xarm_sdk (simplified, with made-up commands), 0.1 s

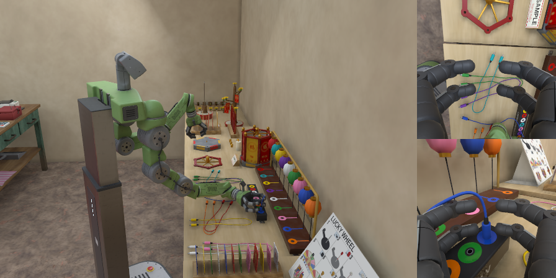R 548 -404 74, 21 -98 3, -98 -21 -1, 22, tips 18 -19 131, 18 19 130, -18 19 130, -18 -19 130. L 560 246 237, 29 3 -96, 87 -42 25, 28, tips 18 22 131, 18 -22 131, -18 -22 131, -18 22 131. Base. Camera -511 -1654 1019, 48 80 -34, 86 -52 0
right.set_servo_cartesian([548.5, -403.7, 73.6, -26.1, -88.3, 128.4])
right.set_gripper_position(148)
right.move_thumb(18.4, -18.8, 130.8)
right.move_index(18.4, 19.1, 130.3)
right.move_middle(-18.4, 19.0, 130.4)
right.move_ring(-18.4, -19.0, 130.4)
left.set_servo_cartesian([560.1, 246.4, 236.9, 165.2, -8.4, 66.8])
left.set_gripper_position(190)
left.move_thumb(18.4, 22.0, 130.6)
left.move_index(18.4, -22.1, 130.9)
left.move_middle(-18.4, -22.1, 130.9)
left.move_ring(-18.4, 22.1, 130.9)
base.move(0.0, 0.0, 0.0)

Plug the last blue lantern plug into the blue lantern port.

right.set_servo_cartesian([545.7, -384.5, 75.8, -25.5, -88.3, 127.8])
right.set_gripper_position(146)
right.move_thumb(18.4, -19.1, 130.9)
right.move_index(18.4, 19.1, 130.2)
right.move_middle(-18.4, 18.6, 130.3)
right.move_ring(-18.4, -18.6, 130.3)
left.set_servo_cartesian([560.4, 246.3, 236.6, 165.1, -8.4, 66.8])
left.set_gripper_position(192)
left.move_thumb(18.4, 22.1, 131.1)
left.move_index(18.4, -22.0, 131.0)
left.move_middle(-18.4, -22.0, 131.0)
left.move_ring(-18.4, 21.9, 131.2)
base.move(0.1, 0.0, 0.0)
